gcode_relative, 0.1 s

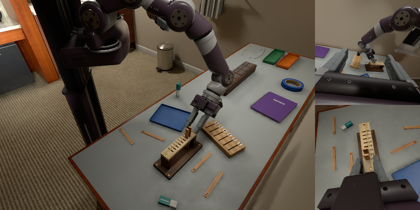R 368 -434 118, -57 -42 -71, -61 79 2, 30. L 372 -61 381, 37 -92 -12, -91 -38 18, 94. Base. Camera 184 -911 643, 8 77 -64, 99 -12 -2

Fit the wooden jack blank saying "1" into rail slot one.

G4 P0
